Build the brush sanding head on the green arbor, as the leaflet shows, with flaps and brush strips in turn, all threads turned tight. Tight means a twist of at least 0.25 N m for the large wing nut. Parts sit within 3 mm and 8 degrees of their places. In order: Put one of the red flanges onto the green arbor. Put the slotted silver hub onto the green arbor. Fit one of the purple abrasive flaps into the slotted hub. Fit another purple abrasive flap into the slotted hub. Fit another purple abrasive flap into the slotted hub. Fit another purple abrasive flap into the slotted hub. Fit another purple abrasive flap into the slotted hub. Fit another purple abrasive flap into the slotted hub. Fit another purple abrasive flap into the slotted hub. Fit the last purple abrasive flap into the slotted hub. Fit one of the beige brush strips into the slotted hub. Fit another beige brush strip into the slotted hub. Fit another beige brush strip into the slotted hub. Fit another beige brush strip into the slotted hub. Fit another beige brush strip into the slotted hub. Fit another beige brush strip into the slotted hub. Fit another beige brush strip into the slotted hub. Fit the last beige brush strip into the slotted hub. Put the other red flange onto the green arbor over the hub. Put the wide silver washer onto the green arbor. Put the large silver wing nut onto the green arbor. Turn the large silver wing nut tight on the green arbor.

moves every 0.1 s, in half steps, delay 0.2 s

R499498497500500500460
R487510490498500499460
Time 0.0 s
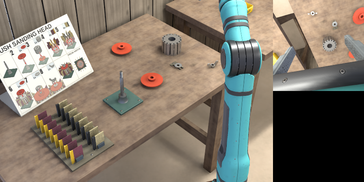C541 R572713651500600500418500443110

R468530483497500497460
R439560469493500495476
R416586457489500491500
R400604448485500489500
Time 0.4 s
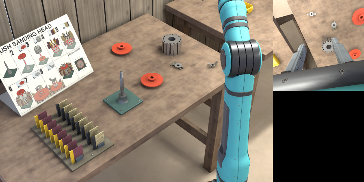C541 R570715650500600499418500443057

R393612443482500486500
R393616443481500488500
R393616445481500488500
R393616445481500488500
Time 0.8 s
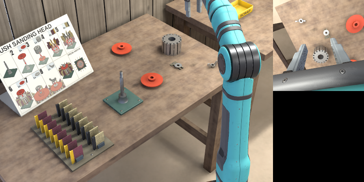C541 R553733642508599490418501443052

R393616445481500488500
R395618446481500488500
R396620447483500489500
R398622448483500489500
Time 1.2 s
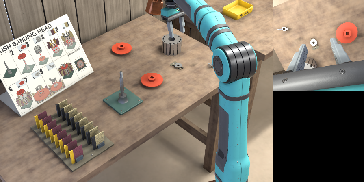C541 R535753633515597479418500442052

R400624448483500489500
R409622452483500489500
R420620458486500492500
R443600470489500495500
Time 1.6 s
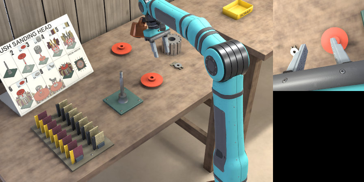C541 R518774625522593470418501442052

R468578483494502498500
R489546491
R499522497
hold
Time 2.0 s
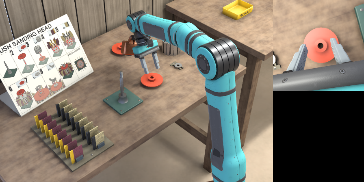C541 R509791621526590464418500442052

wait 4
R501496498
hold
hold
hold
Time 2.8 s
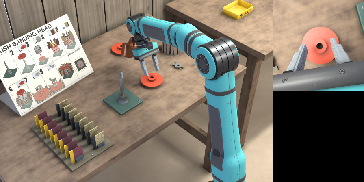C541 R509793621525590464418500443052

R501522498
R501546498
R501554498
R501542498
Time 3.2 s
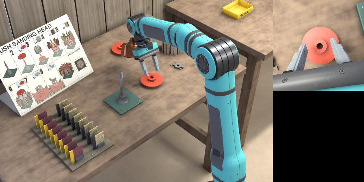C541 R509794621525590464418500443052

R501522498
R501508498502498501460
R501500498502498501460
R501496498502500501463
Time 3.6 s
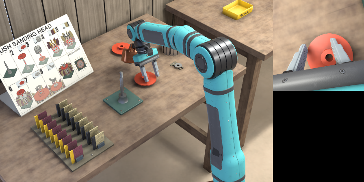C541 R509801621525590464418500443048

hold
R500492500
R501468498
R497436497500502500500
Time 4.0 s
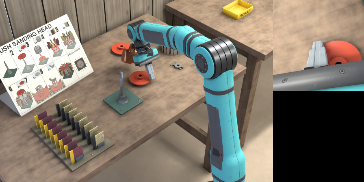C541 R509801621525590465418500443000

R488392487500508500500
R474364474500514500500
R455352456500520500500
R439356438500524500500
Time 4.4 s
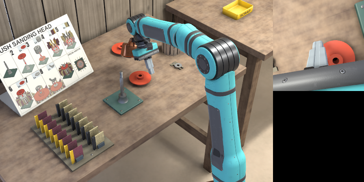C541 R508790620524590464417500444000

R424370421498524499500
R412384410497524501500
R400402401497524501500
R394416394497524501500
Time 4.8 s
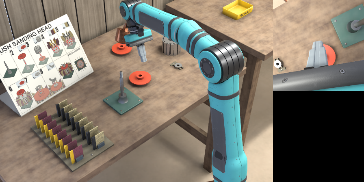C541 R498767610520590462410501456000

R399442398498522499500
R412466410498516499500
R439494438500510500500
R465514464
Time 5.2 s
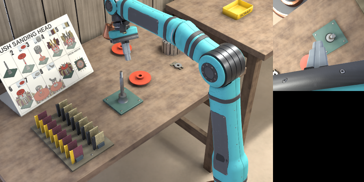C541 R481754594515590459406501467000

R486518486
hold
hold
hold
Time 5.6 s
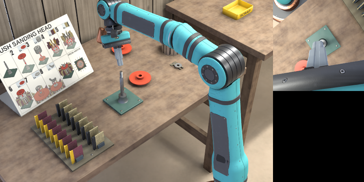C541 R475756588514590459405501470000

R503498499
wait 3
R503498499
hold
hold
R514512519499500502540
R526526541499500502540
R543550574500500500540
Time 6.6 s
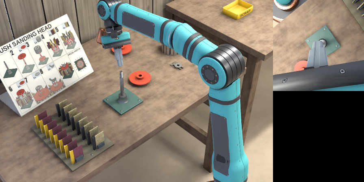C541 R475756588513590459405500470000

R554564596500500500533
R559576609
R562584612
R561590609500500500500
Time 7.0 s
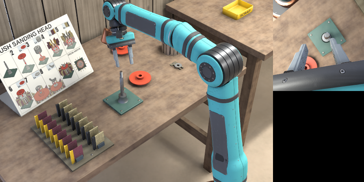C541 R480763597513590458405500470052

R560596602
R551598588
R539596568
R525578540
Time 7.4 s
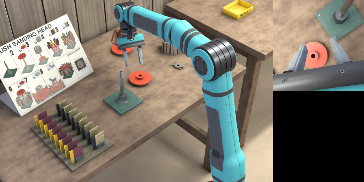C541 R490778616512590458404499471052

R512558518
R505532504
hold
hold
